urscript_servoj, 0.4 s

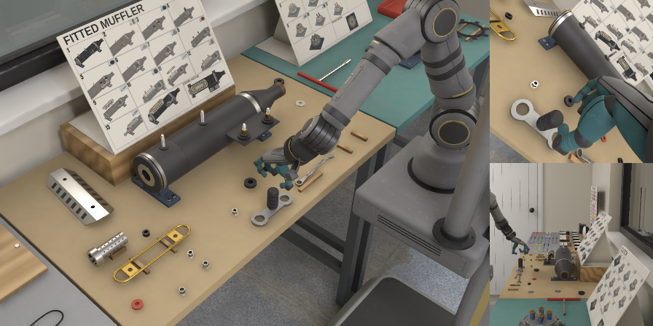R joints -25 17 43 122 -66 50 111, 312 316 910, 0 0 -100, 100 0 0, 26, tips 13 13 91, 13 66 91, 5 37 62. Torso joints 524. Base. Camera -304 1087 1828, 51 -56 -66, -74 -67 0
servoj([-0.4295, 0.2966, 0.7436, 2.1222, -1.1450, 0.8683, 1.9406])
rq_move(174)
set_thumb([0.013, 0.013, 0.091])
set_index([0.013, 0.066, 0.091])
set_middle([0.005, 0.037, 0.062])
set_torso([0.524])
set_base([0.000, 0.000, 0.0000])

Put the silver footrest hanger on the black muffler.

servoj([-0.4468, 0.3298, 0.7250, 2.1303, -1.1923, 0.8611, 1.9884])
rq_move(173)
